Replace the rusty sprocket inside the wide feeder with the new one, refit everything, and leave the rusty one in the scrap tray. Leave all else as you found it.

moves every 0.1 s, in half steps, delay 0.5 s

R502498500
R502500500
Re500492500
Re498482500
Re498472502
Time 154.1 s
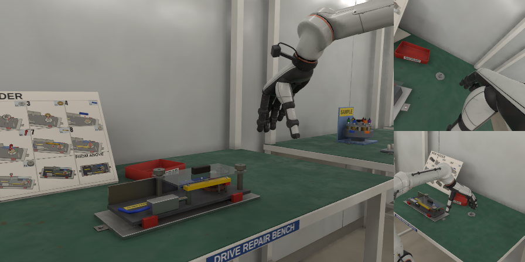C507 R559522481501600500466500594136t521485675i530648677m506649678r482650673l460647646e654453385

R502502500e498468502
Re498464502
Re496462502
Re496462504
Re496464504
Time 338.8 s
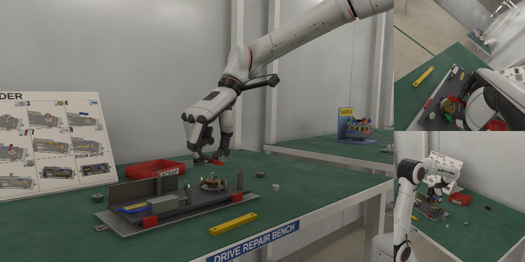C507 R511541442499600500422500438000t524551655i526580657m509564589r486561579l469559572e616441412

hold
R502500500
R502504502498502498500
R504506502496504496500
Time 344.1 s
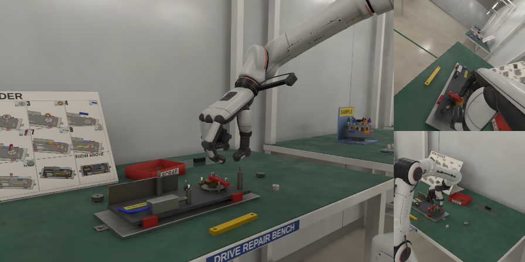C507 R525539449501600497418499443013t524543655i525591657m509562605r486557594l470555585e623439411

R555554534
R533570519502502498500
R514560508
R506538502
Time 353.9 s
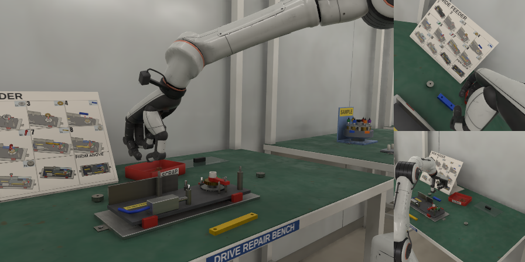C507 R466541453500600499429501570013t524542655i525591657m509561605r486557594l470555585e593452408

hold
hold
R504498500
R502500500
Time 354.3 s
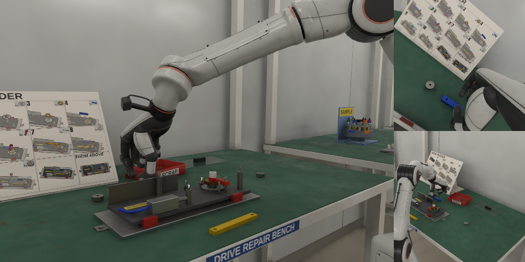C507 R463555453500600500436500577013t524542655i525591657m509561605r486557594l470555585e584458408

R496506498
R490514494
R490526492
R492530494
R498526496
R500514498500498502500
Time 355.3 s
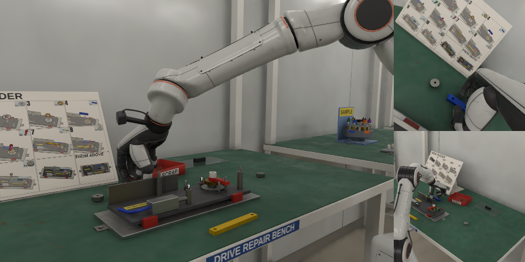C507 R460561452500600500436500577013t524542655i525591657m509561605r486557594l470555585e581462408

Rt500505500i500496501
hold
Ri500496501
R504504498t500503500i500495501
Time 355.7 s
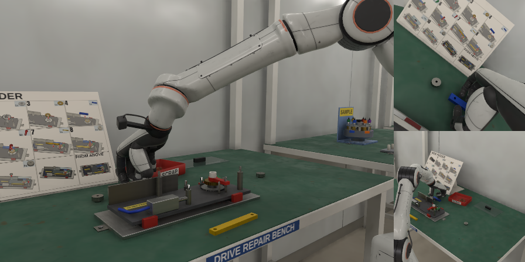C507 R460563452499600500435499576013t524542655i525591656m509561605r486557594l470555585e580462408

hold
Rt500503499i501495500
Rt500501499i500498499
Rt501507496i501492496m500500497r500500497l500500497
Rt502513493i502488493m500499495r500500496l501500496
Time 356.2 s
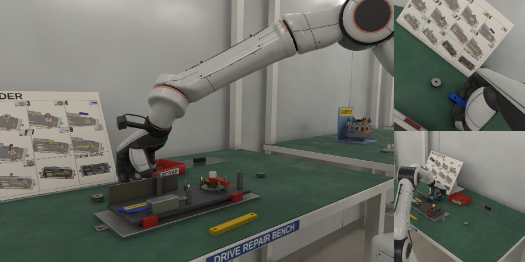C507 R460563452499600500435499576006t524547655i525586656m509561605r486557594l470555585e580462408

Rt502515493i503486493r500500496
R504500498t502515494i503486494m500500495r500500496l501501496
R504494498m500500495r500500496
R502486500r500500496l501501497
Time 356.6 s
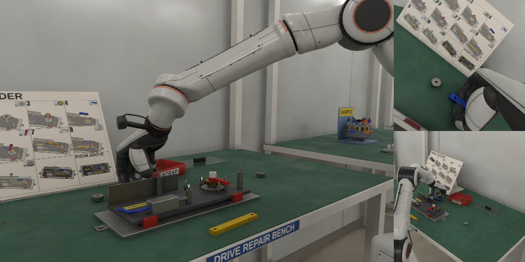C507 R460563452499600500436500576003t524548654i526583656m509561605r486557593l470556584e580462408

R502474500i502486493m500500496r500501496l500501497
R502460500m500500496r500501496l500501497
R502448500
R508436498m500501496r499501497l500501497
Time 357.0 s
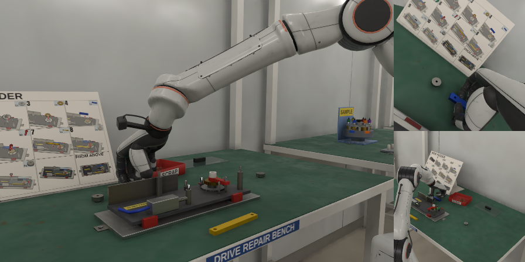C507 R460563452499600500436500576002t525549654i527583656m509561599r486557588l470556579e580462408

R516426497
R536428493
R564444490500502498500m500502498r500502498l500501499
R582464487
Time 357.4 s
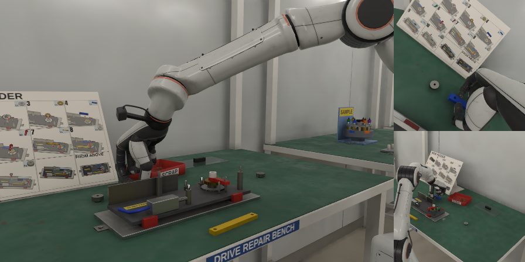C507 R460555452499600500436500576002t525549654i527582656m509561593r487558583l470558575e582460408

R594484485500502498500
R600496485r499502499
R600500485500502498500
R586512487
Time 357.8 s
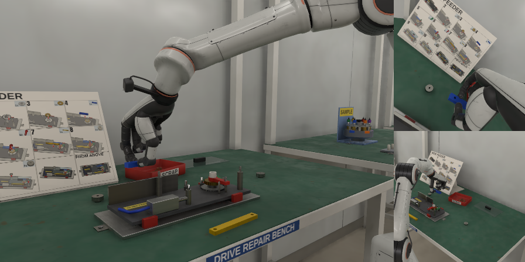C507 R468541451499600500436499577002t525549654i527582656m509562590r486559581l469559573e592452406

R564536490
R540546495
R518538497498502498500
R504520500
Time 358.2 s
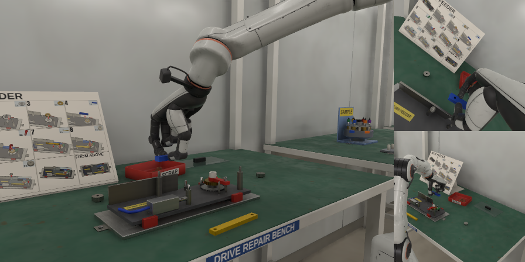C507 R488539447499600501437499578003t525549654i527582656m509564589r486561579l469559572e610441402

hold
hold
R502498500
hold
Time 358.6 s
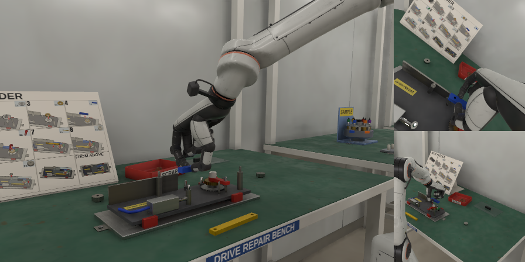C507 R498546446499600500437499578003t525549654i527582656m509564589r485561579l469559572e615439401

R502502500
R504504500500504500500
R504508500500508500500
R504508500500508500500
R502506500
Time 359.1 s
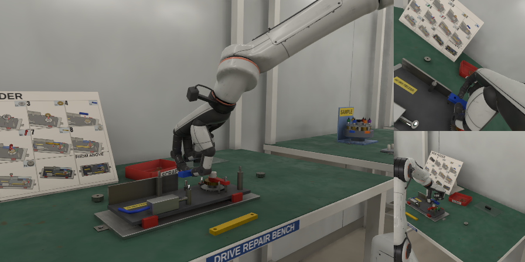C507 R498548446500600500438500578003t525549654i527582656m509564589r485561579l469559572e614440401

R502504502502502500500t503515493i501486492
R502504502
R502504500500500500500
hold
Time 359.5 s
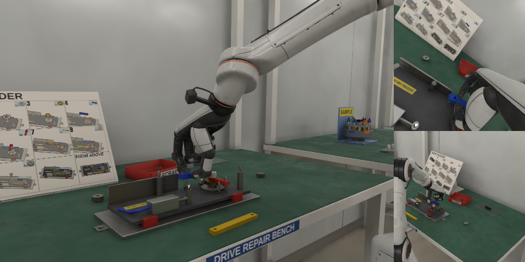C507 R498550446500600500441500581003t525549654i527582656m509564589r485561579l469559572e613440401

R504506500
hold
hold
hold
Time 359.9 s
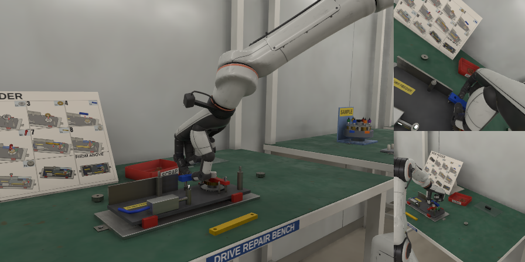C507 R498551446500600500442500581003t525549654i526582656m509564589r485561579l469559572e612441401

R502500500
R502494498
R502490498
R502488500
